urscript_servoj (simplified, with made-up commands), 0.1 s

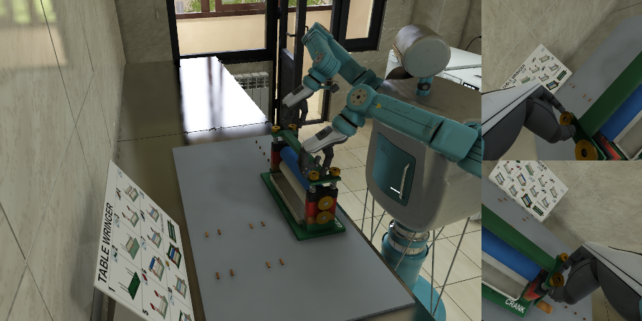R joints 150 41 -111 127 89 -78 89, 452 -151 214, 0 0 -100, 99 -11 0, 19, tips 15 23 124, 15 70 126, 6 43 72. L joints 132 43 -97 114 83 -78 66, 512 147 214, -1 0 -100, -99 12 1, 17, tips 17 -24 124, 15 -70 125, 6 -43 70. Torso joints 240. Base. Camera 889 865 713, -21 -84 -50, -97 25 -2
right: servoj([2.6093, 0.7185, -1.9341, 2.2103, 1.5578, -1.3617, 1.5532])
right: rq_move(205)
right: set_thumb([0.015, 0.023, 0.124])
right: set_index([0.015, 0.070, 0.126])
right: set_middle([0.006, 0.043, 0.072])
left: servoj([2.3023, 0.7535, -1.6996, 1.9880, 1.4540, -1.3575, 1.1472])
left: rq_move(209)
left: set_thumb([0.017, -0.024, 0.124])
left: set_index([0.015, -0.070, 0.125])
left: set_middle([0.006, -0.043, 0.070])
set_torso([0.240])
set_base([0.000, 0.000, 0.0000])

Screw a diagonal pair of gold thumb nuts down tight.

right: servoj([2.5910, 0.8007, -1.9220, 2.2182, 1.5627, -1.2533, 1.3000])
right: rq_move(225)
right: set_thumb([0.015, 0.028, 0.125])
right: set_index([0.015, 0.065, 0.126])
right: set_middle([0.006, 0.044, 0.074])
left: servoj([2.3315, 0.6856, -1.7264, 1.9840, 1.4255, -1.4760, 1.4066])
left: rq_move(224)
left: set_thumb([0.015, -0.028, 0.124])
left: set_index([0.015, -0.066, 0.125])
left: set_middle([0.006, -0.043, 0.074])
